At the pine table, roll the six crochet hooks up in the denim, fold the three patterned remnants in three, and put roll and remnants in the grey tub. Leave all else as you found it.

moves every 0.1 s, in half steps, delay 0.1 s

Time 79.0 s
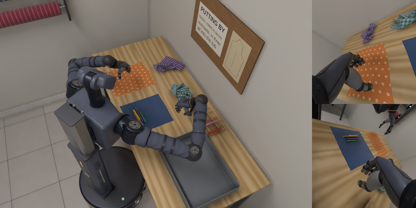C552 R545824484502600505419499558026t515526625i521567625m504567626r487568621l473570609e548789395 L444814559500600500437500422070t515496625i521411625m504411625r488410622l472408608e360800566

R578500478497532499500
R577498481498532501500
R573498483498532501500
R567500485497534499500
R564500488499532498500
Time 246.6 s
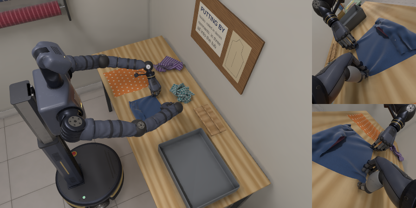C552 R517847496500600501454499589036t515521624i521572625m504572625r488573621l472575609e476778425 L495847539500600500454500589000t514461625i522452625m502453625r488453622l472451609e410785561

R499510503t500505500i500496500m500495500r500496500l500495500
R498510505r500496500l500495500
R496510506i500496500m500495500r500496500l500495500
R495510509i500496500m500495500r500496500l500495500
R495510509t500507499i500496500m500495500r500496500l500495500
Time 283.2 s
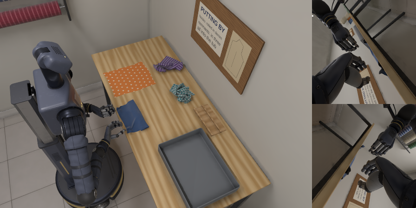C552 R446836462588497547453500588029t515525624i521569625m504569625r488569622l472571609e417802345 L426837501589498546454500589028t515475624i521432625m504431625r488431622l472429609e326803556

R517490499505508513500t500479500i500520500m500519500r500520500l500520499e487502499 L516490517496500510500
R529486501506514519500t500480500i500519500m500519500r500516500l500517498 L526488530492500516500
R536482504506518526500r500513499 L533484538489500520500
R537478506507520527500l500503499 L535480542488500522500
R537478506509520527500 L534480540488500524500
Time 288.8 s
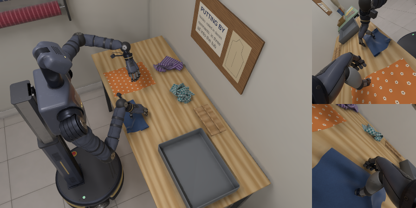C552 R470846495500600500589500546078t515500624i521593625m504593625r488594621l472594607e430824409 L457820557500600500454500589040t515481624i521426625m504425625r488425622l472424609e371762588

Rt500512500i500487500m500488500r500488500l500489501
Rt500511500i500488500m500488500r500488500l500488500
Rt500510500i500494500m500489500r500490500l500495500
Rt500509500i500495500m500495500r500495500l500495500
Rt500498500i500495500m500496500r500497500l500497500
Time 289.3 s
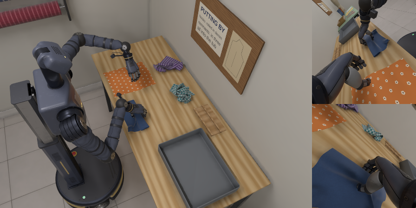C552 R470846495500600500589500546045t515515625i521576625m504575626r488574621l472577609e430824409 L457820557500600500454500589040t515481624i521426625m504425625r488425622l472424609e371762588

Rt500503500i500497500m500498500r500496500l500494500
Rt500507499i500496499m500497499r500495500l500495500
hold
hold
Ri500497500r500497500
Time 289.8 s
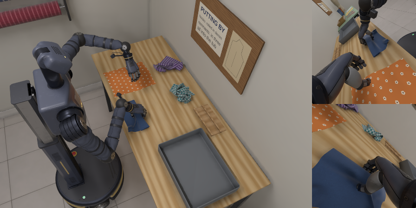C552 R470846495500600500589500546044t515515625i521574625m504573625r488571622l472571609e430824409 L456820557500600500454500589040t515481624i521426625m504425625r488425622l472424609e371762588

hold
hold
Rr500498499l500499500
hold
Rm500498500
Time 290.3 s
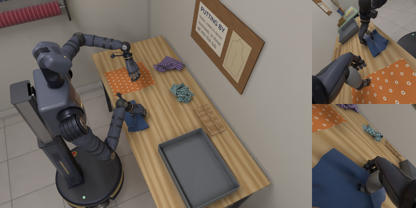C552 R470846495500600500589500546044t515515625i521574625m504573625r488570622l472570609e430824409 L456820557500600500454500589040t515481624i521426625m504425625r488425622l472424609e371762588

Rr500499500
hold
Rt500508499i500496499
R500498500
R500496500
R500492500i500496500
R500490500
R500490500
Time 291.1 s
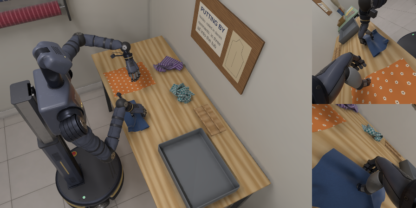C552 R470846495500600500589500546043t515516624i521574625m504573625r487570622l472570609e430824409 L457820557500600500454500589040t515481624i521426625m504425625r488425622l472424609e371762588

R500490500i500496499m501497499r500499500l500499500
R500490500t500507499
R500488500i500496500
R500486500i500497500m500498500r500499500l500499500
R500486500l500498500
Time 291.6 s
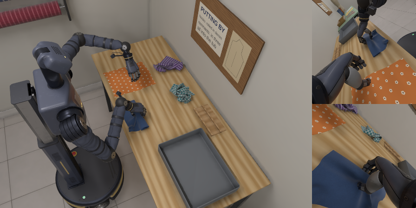C552 R470843495500600500589500546034t515521624i521570625m504571625r488569622l472569609e431823410 L457820557500600500454500589040t515481624i521426625m504425625r488425622l472424609e371762588

R500486500t500502500i500498499m500498500
R500486500t500502500i500498500m500498500r500499500l501498500
R500488500t500502500
Rt500502500i500499500m500499500l500498500
Rt500499501i500501501m500501501r500498500l500501500
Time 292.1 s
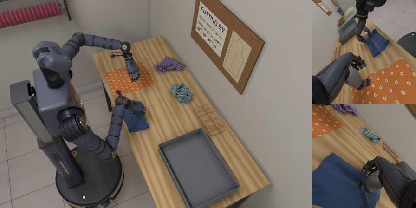C552 R470839495500600500589500546027t515525623i521567625m504568625r488568622l473566609e432823411 L457820557500600500454500589040t515481624i521426625m504425625r488425622l472424609e371762588

Ri500502501r500502500l500506500
hold
Ri500501500
hold
Rt500495500i500505500m500506500r500506500l500505500 L499500498500498500500t500506500i500494500m500494500r500495500l500494500
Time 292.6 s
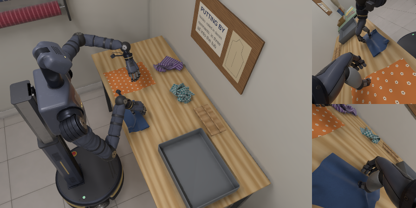C552 R470839495500600500589500546030t515524624i521569626m504569626r488569622l473572609e432823411 L457820557500600500454500589040t515481624i521426625m504425625r488425622l472424609e371762588

R501496497t500487500i500514500m500514500r500513500l500514500 L500502496500492500500t500514500i500486500m500486500r500486500l500486499
R501494497t500479500i500521500m500521500r500517500l500517499 L502504490500484500500t500517500i500483500m500484500r500484500l500484498
R502492495t500477500i500522500m500521500r500521500l500518497 L502506484498474501500
R503490492m500515500r500516500 L500506480498468501500i500495500
R505490491503500501500m500507499 L502508478500466500500
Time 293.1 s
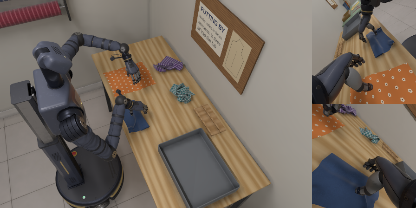C552 R470838494500600500589500546078t515500625i521594626m504593626r487592622l472594607e432823411 L457821554499600499442501581074t515498624i521408625m504409625r488408622l472406607e369762589

R505490491t500498500l500503499 L503510477500466500500
R506492489501498502500e514496488 L502510478498466501500
R505494487e521492483 L501510476498466501500
R505494487e523492482 L502510473498466501500
R508494488e521492483 L502510473498466501500
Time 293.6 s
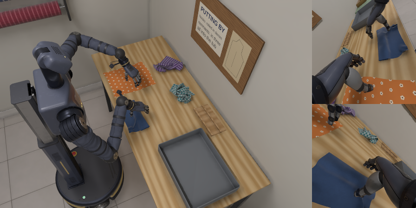C552 R471835492499600501589500546086t515496624i521597626m504597625r487598622l472597606e435822408 L457824548499600498419501558076t515499624i521408625m504408625r488408622l472406607e366762589

R507496486e520492481 L502510473500466500500
R507496486503500501500e517492478 L502510473500466500500
R509498485 L501510471497466499500
R510500483 L500510470498466501500
R509500481501498502500 L502510469498466501500
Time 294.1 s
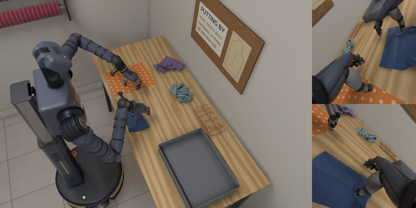C552 R474835488499600502589500546086t515496625i521597626m504597625r487598622l472597606e439820403 L458827541500600496405501530076t515499624i521408625m504408625r488408622l472406607e366763589

R510500478 L502510469500466500500
R512502478503500501500 L501510467500466500500
R512502478 L501510465498466501500
R513502475 L498512464498466501500e528528488
R513502475503498501500 L501514465498466501500
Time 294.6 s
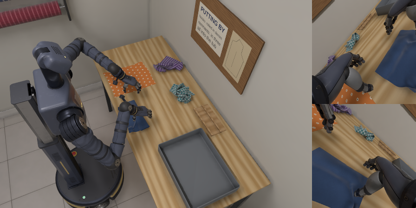C552 R477835482498600504588500547086t515496625i521597626m504597625r487598622l472597606e439820397 L458830531501600495400500498076t515499624i521408625m504408625r488408622l472406607e371771586

R513502475 L503516466500466500500
R514504477 L503518466500466500500
R512512478 L503524466498468501500
R509518481 L503528471498472501500
R509522485 L503528477500480500500
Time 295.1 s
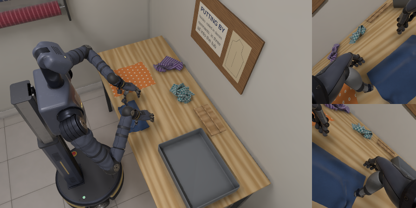C552 R480837476497600505588500548086t515496625i521597626m504597625r487598622l472597606e439819390 L459835522502600494405500468076t515499624i521408625m504408625r488408622l472406607e380781580

R507520491 L502522484500488500500
R502512495 L501512493501494502500
hold
L500500500500500500500
hold
hold
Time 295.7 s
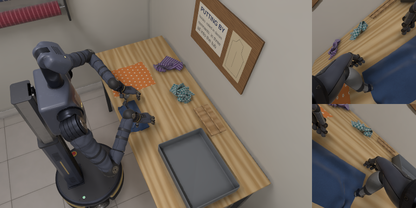C552 R481840474497600505588500548086t515496625i521597626m504597625r487598622l472597606e438819387 L459839520502600494408499460076t515499624i521408625m504408625r488408622l472406607e384787576

R500504500 L500504500
R500508500 L500508500
R498512501 L500514500
R498514501 L500516500
R498514501 L500518500
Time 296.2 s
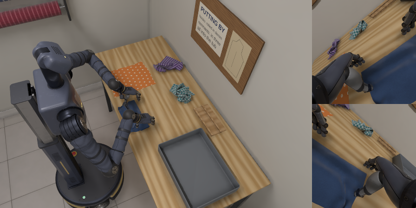C552 R481842474497600505588500548086t515496625i521597626m504597625r487598622l472597606e437819387 L459841520502600494408500460076t515499624i521408625m504408625r488408622l472406607e384788575

R498514501 L500518500
R498514501 L500518500
R498512501 L500516500
R498510501 L500512500
R500508500 L499508498e503498501
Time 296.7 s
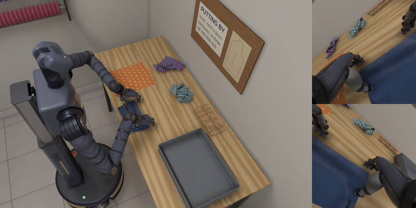C552 R481846474498600505588500548086t515496625i521597626m504597625r487598622l472597606e435820386 L459846520502600494408499460076t515499624i521408625m504408625r488408622l472406607e383790574

L499504498
R499502498 L500502500
hold
hold
Rt500504500i500497499m500494500r500496500l500495502 Lt500494500i500505500m500505500r500504500l500510502
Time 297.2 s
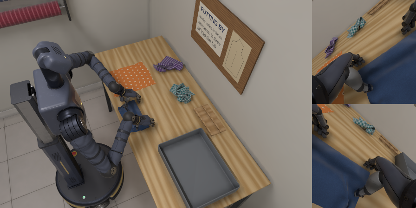C552 R480847474497600505588500548086t515496625i521597626m504597625r487598622l472597606e435820386 L459847520502600494408500460076t515499624i521408625m504408625r488408622l472406607e383789574

hold
Rt500504500i500497500m500495501r500496500l500495502 Lt500495500i500504500m500505500r500504500l500508501
Rt500504500i500494500m500495500r500496500l500494501 Lt500495500i500505500m500505500r500504500l500505500
Rt500504500m500495500r500496500 Lt500495500m500505500r500504500l500505500
Rt500504500i500496500m500495500r500496500l500496500 Lt500495500i500505500m500505500r500504500l500504500
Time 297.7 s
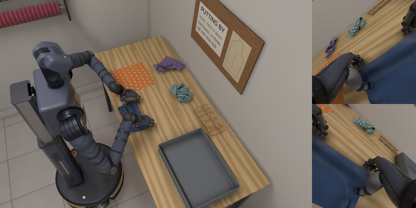C552 R480847474497600505588500548072t515502625i521590625m504589625r488592622l473587610e435820386 L459847520502600494408499460061t515492624i521415625m504415625r488414622l472419609e383789574

Rt500504500i500495500m500495500r500496500l500496500 Lt500495500i500505500m500505500r500505500l500505500
Rt500504500i500495500m500495500r500496500l500496500 Lt500496500i500505500m500505500r500505500l500505500
Rt500504500i500495500m500495500r500496500l500496500 Lt500496500i500505500m500505500r500505500l500505500
Rt500504500i500495500m500495500r500495500l500497500 Lt500496500i500505500m500505500r500505500l500505500
Rt500504500i500495500m500495500r500495500l500497500 Lt500496500i500505500m500505500r500505500l500505500
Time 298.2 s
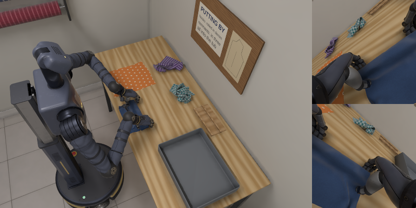C552 R480847474497600505588500548059t515508625i521583625m504581625r488585622l473580609e435820386 L459847520502600494408499460047t515485624i521422626m504423625r488421622l472426609e383789574

Rt500504500i500495500m500495500r500495500l500497500 Lt500496500i500505500m500505500r500505500l500505500
Rt500504500i500495500m500495500r500495500l500496500 Lt500496500i500505500m500505500r500506500l500505500
Rt500504500i500495500m500495500r500495500 Lt500496500i500505500m500505500r500506500l500505500
Rt500505500i500495500m500495500r500495500l500496500 Lt500496500i500506500m500505500r500506500l500505500
Rt500505500i500495500m500495500r500495500l500496500 Lt500495500i500506500m500505500r500506500l500506500
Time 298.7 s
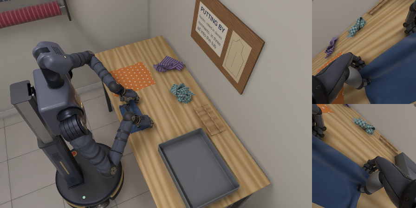C552 R480847474497600505588500548045t515514625i521574625m504573625r488577622l473575609e435820386 L459847520502600494408499460033t515479624i521431626m504431625r488430622l472434609e383789574

Rt500505500i500495500m500495500r500494500l500496500 Lt500495500i500506500m500505500r500506500l500506500
Rt500505500i500495500m500495500r500494500l500496500 Lt500495500i500506500m500505500r500506500l501506500
Rt500505500i500495500m500495500r500494500l500495500 Lt500495500i500506500m500505500r500506500l501506500
Rt500506500i500495500m500495500r500494500l500495500 Lt500495500i500506500m500505500r500506500l500506500
Rt500506500i500495500m500495500r500494500l500495500 Lt500494500i500506500m500505500r500506499l500506500
